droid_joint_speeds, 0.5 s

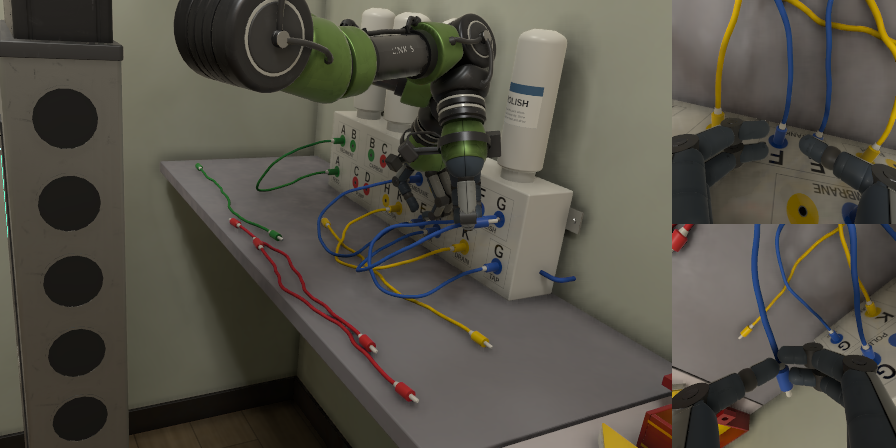R joints -16 -14 108 -28 -110 -40, 381 -193 148, 27 2 -96, 56 81 17, 3, tips 0 -13 129, 12 3 131, -12 11 131. L joints -34 13 65 -33 -100 -44, 474 36 77, 14 -1 -99, -15 99 -3, 26, tips 0 22 129, 12 -21 130, -12 -21 131. Torso joints 821. Base. Camera -192 -847 436, 46 82 -34, 88 -46 9

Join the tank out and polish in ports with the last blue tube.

[-0.22, 0.20, -0.17, -0.03, 0.00, -0.21, 1.00, 0.000, 0.000, 0.000, 0.000, 0.000, 0.000, 0.000, 0.000, 0.000, 0.28, -0.41, 0.82, 0.06, -0.26, -0.07, 0.79, 0.000, 0.000, 0.000, 0.000, 0.000, 0.000, 0.000, 0.000, 0.000, 0.000, 0.000, 0.000, 0.000]
